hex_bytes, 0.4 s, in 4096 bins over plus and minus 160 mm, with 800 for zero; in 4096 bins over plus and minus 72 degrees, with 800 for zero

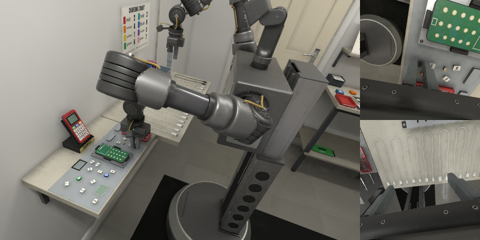R 12 368 992, 0 100 0, 23 0 97, 110. L -107 625 637, 0 100 0, -95 0 32, 13. Base. Camera 645, 8 59 80, 99 -14 0

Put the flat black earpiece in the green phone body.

800800800800800800000800800800800800800F4F800800800
